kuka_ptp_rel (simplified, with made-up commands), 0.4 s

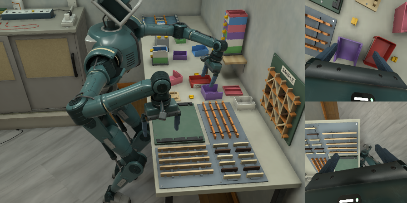R joints 108 90 -86 104 -85 111 -101, 344 -488 246, 0 0 -100, -90 -43 -1, 110. L joints 80 27 -81 71 94 -98 -113, 518 144 96, -23 -10 -97, -40 92 0, 108. Torso joints 361. Base. Camera 456 -1285 960, -14 80 -59, 99 17 -1

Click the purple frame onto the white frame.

R: PTP_REL {A1 -0.02, A2 0.00, A3 -0.02, A4 -0.05, A5 -0.01, A6 -0.03, A7 -0.06}
L: PTP_REL {A1 -0.41, A2 -4.59, A3 -0.51, A4 -6.56, A5 -1.00, A6 0.21, A7 -5.49}
